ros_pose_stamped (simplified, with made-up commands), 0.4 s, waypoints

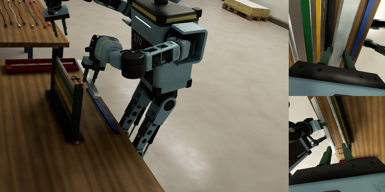R 518 -56 434, -26 7 -96, 95 -15 -27, 34. L 388 44 224, 15 -2 -99, -99 7 -15, 38. Base. Camera 889 1297 946, -49 -72 -49, -87 46 20
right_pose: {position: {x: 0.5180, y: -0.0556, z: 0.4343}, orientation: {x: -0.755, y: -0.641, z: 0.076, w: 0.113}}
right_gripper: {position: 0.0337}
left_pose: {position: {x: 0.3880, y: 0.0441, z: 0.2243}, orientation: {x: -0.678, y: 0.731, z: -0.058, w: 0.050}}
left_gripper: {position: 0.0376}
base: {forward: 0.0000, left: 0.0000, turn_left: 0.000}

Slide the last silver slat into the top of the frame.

right_pose: {position: {x: 0.5179, y: -0.0555, z: 0.4339}, orientation: {x: -0.755, y: -0.641, z: 0.076, w: 0.113}}
left_pose: {position: {x: 0.4006, y: 0.0440, z: 0.3609}, orientation: {x: -0.641, y: 0.743, z: -0.147, w: 0.126}}
left_gripper: {position: 0.0276}
base: {forward: 0.0001, left: 0.0001, turn_left: 0.000}
